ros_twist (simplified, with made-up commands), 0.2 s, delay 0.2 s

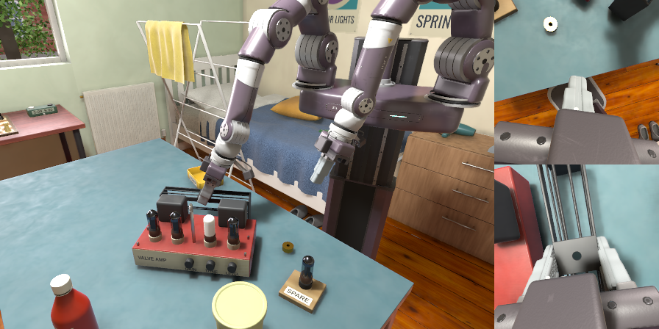R 391 -394 89, 14 -38 -92, -94 -33 -1, 51. L 294 -92 174, 24 -29 -93, -71 -70 4, 0. Base. Camera 1017 51 573, -80 -39 -45, -45 90 1

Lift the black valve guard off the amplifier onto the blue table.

right_twist: {linear: {x: 0.001, y: -0.002, z: 0.000}, angular: {x: 0.00, y: 0.00, z: 0.00}}
right_gripper: {position: 0.030}
left_twist: {linear: {x: 0.000, y: 0.000, z: 0.000}, angular: {x: 0.00, y: 0.00, z: 0.00}}
left_gripper: {position: 0.000}
cmd_vel: {linear: {x: 0.000, y: 0.000}, angular: {z: 0.00}}
